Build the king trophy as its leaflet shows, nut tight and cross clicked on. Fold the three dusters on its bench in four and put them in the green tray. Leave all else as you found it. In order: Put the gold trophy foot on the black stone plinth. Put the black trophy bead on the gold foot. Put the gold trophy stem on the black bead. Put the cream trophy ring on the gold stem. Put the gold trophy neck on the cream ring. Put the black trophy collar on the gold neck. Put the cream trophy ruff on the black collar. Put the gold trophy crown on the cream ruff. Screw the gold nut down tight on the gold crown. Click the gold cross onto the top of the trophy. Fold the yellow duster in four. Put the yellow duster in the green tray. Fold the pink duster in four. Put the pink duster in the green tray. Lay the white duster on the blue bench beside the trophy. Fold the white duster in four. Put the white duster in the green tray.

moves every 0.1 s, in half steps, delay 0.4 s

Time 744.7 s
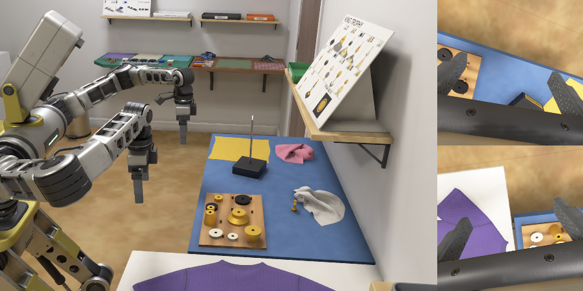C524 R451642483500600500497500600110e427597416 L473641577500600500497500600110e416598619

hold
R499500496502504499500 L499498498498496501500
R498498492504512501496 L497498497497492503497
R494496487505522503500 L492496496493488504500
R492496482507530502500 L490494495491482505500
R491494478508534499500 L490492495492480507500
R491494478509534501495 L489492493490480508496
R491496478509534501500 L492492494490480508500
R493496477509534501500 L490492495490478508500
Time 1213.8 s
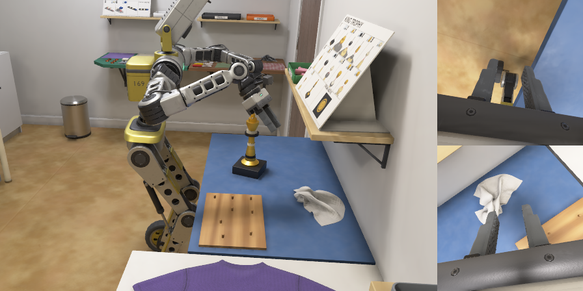C524 R550620542559574469453500412033e452606546 L550663724500600500501500400033e506605781

hold
R500508500e500508500 L500508500e502502499
R500522500e500522500 L500522500e502516499
R500536500e500536500 L500536500e502534499
R500546500e500546500 L500546500e502546499
R500554500e498550501 L500554500e501552497
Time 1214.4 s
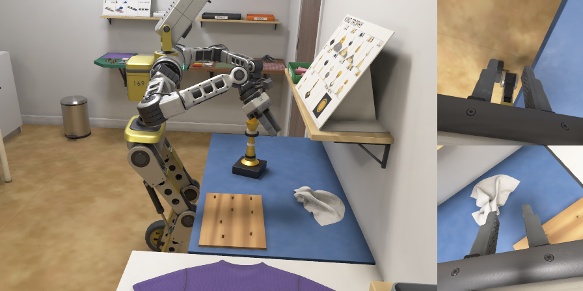C524 R550622542559574469453500412033e451607546 L550664724500600500501500400033e506606781

R500552500e498546501 L500552500e501548497
R500546500e498542501 L500546500e501542497
R500538500e500536500 L500538500e502536499
R500536500e500538500 L500536500e502538499
R501542502e502544499 L500542500e500542500
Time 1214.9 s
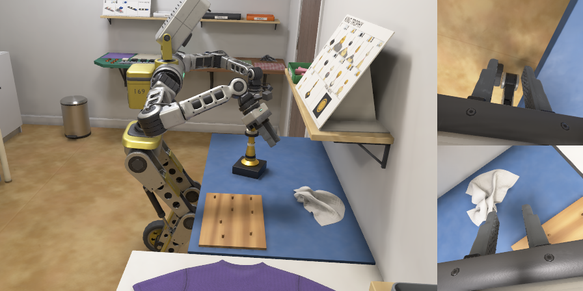C524 R550635542559574469453500412033e451619547 L550677724500600500501500400033e506617781

R500542500e502544499 L500542500e500544500
R500534500e502542499 L500534500e500542500
R500520500e504530499 L500520500e499528498
hold
hold
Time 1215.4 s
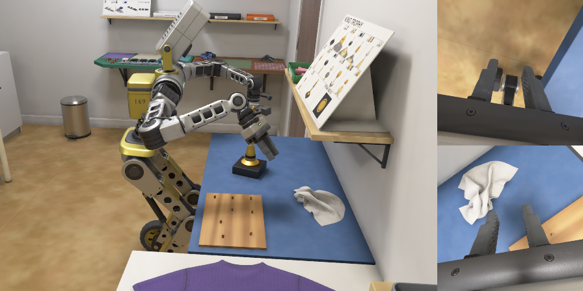C524 R550645542559574469453500412033e451630547 L550687724500600500501500400033e506629781

hold
R500504500
hold
R505506496
R518516490
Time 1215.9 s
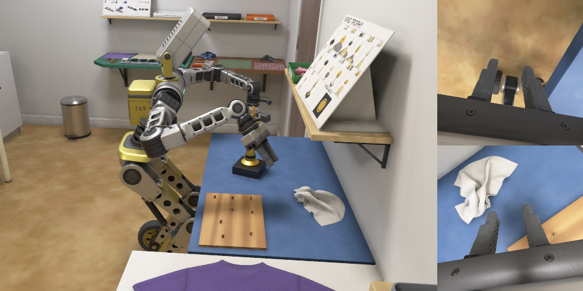C524 R550648542559574469453500412033e452634547 L550690724500600500501500400033e506632781

R532530481
R546544473
R555552468
R560554466
R560552466e552470504
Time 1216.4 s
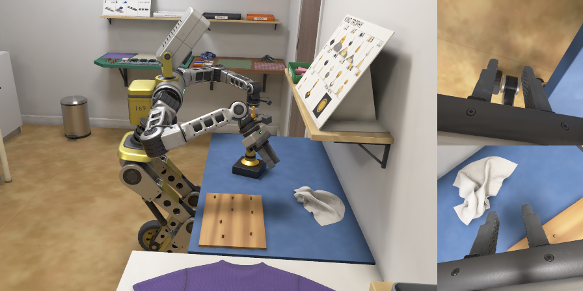C524 R554652539559575469453500412033e453632546 L550691724500600500501500400033e506632781

R563548467e557476509
R565546468e568482514 L500500500
R569542467499500498500e572482521
R567538468
R562530469
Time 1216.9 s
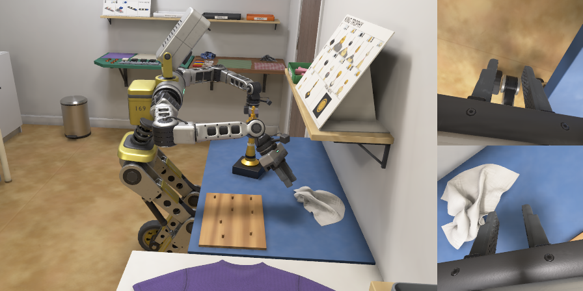C524 R568665531559575469453500412033e466623548 L550691724500600500501500400033e506632781

R551526475
R541520483
R528512489
R513504494
hold
